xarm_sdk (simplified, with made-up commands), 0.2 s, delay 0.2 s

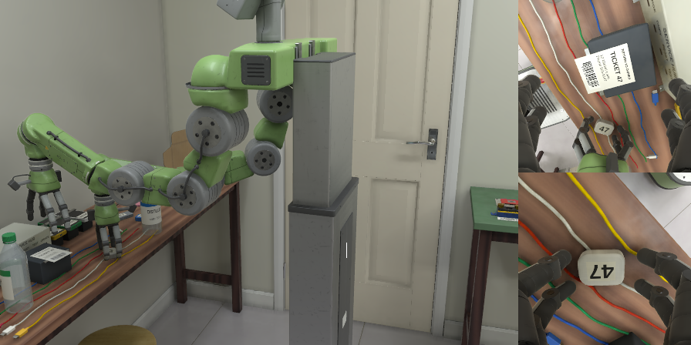R 540 36 23, 0 0 -100, -73 69 0, 65, tips 18 -41 147, 18 40 147, -18 40 147, -18 -40 147. L 608 197 166, 0 0 -100, 92 -39 0, 126, tips 18 72 146, 18 -72 146, -18 -72 146, -18 72 146. Base. Camera -442 1282 704, 35 -89 -28, -93 -36 -1
right.set_servo_cartesian([540.2, 36.0, 22.8, -179.9, -0.1, -133.4])
right.set_gripper_position(439)
right.move_thumb(18.4, -40.7, 146.8)
right.move_index(18.4, 40.5, 146.8)
right.move_middle(-18.4, 40.5, 146.8)
right.move_ring(-18.4, -40.5, 146.8)
left.set_servo_cartesian([608.1, 196.9, 165.9, 180.0, 0.1, 66.9])
left.set_gripper_position(850)
left.move_thumb(18.4, 72.3, 146.5)
left.move_index(18.4, -72.3, 146.4)
left.move_middle(-18.4, -72.3, 146.4)
left.move_ring(-18.4, 72.3, 146.4)
base.move(0.0, 0.0, 0.0)

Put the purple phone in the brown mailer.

right.set_servo_cartesian([540.2, 35.9, 12.9, -179.9, 0.0, -133.4])
right.set_gripper_position(441)
right.move_thumb(18.4, -41.0, 146.8)
right.move_index(18.4, 40.8, 146.8)
right.move_middle(-18.4, 40.8, 146.8)
right.move_ring(-18.4, -40.8, 146.8)
left.move_thumb(18.4, 72.4, 146.7)
left.move_index(18.4, -71.8, 146.8)
left.move_middle(-18.4, -71.8, 146.8)
left.move_ring(-18.4, 71.8, 146.8)
